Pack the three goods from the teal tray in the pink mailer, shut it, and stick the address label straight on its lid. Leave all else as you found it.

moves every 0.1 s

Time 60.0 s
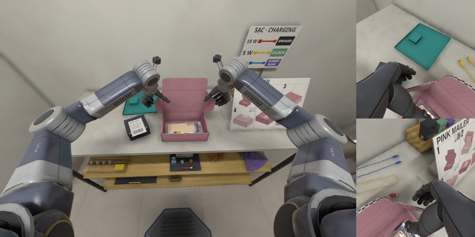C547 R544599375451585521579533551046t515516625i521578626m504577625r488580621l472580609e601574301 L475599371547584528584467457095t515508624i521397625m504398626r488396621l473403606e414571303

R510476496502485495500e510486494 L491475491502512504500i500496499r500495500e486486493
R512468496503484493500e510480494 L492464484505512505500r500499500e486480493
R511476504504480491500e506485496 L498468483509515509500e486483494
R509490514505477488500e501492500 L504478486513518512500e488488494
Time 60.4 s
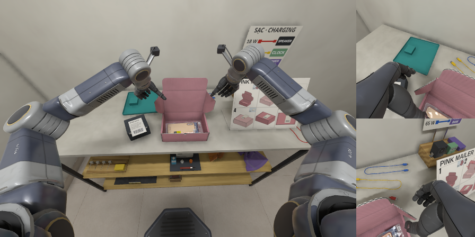C547 R549588376457590512565521573046t515516625i521577625m504577625r488578621l472580609e605567299 L474586366543586527575482437096t515512623i521395624m504394625r488393621l472396603e408564300

R508497518505475486500e499495501 L506483489515519513500e489490492
R507498518505475487500e499497501 L507484490515519513500
R504502515506474490500e500503500 L507484489515519513500
R501507511506473493500e502508498 L508485489516518514500
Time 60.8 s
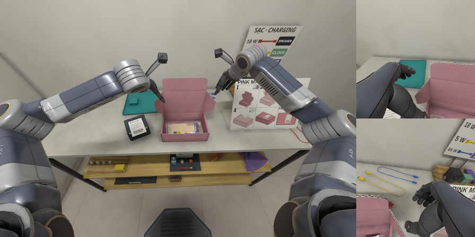C547 R551589383470595505533505594046t515516625i521577625m504577625r488578621l472580609e605566298 L477579361533587536554514417096t515512623i521395624m504394625r488393621l472396603e403559296

R499510508505475495500 L510487493517516514500
R498510506503478497500 L513489498518514515500
R497512503502482499500 L515493504519512516500
R495514501501484500500 L518496509520509517500e511492508
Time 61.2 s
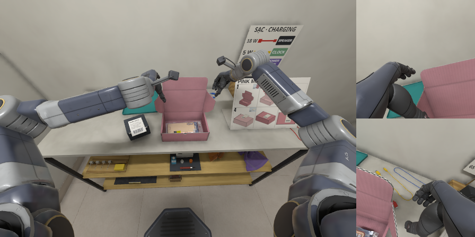C547 R551594386473596500502500600046t515516625i521577625m504577625r488578621l472580609e606571297 L482575363521581554528548417096t515512623i521395624m504394625r488393621l472396603e402556295

R495514499500486500500 L520500514521505517500e520493514
R496511499500489500500 L522503518522503516500e526498517
R498506499500494500500 L524506523522500516500e531504520
R499501499500498500500 L523507526521498515500e538509521
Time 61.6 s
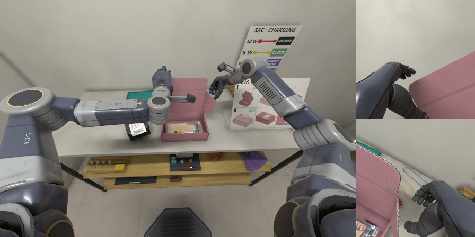C547 R549599386473596496488501599046t515516625i521577625m504577625r488578621l472580609e605575298 L492577374503563578509577437096t515512623i521395624m504393625r488393621l472396602e413555302

L519507521517498511500e533509516
L513506514513498507500e523506510
L506502507507498503500e515505506
hold
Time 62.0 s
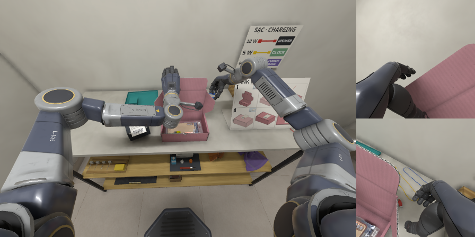C548 R549599386473596496488500599046t515516625i521577625m504577625r488578621l472580609e604575297 L496579380495550586503587450096t515512623i521395624m504393625r488393621l472396602e424558308

L498499499500500500500
hold
L499501498
L498509496500501500500
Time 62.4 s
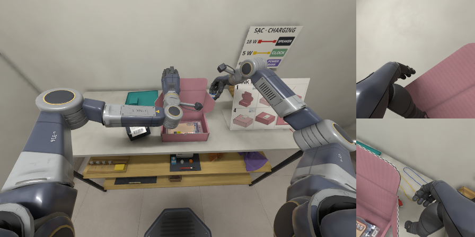C547 R549599386473596496488501599046t515516625i521577625m504577625r488578621l472580609e605575297 L496580380495550586502587450096t515512623i521395624m504393625r488393621l472396602e424558308

L498517493
L498516489
L498511484
L499510480e500504500
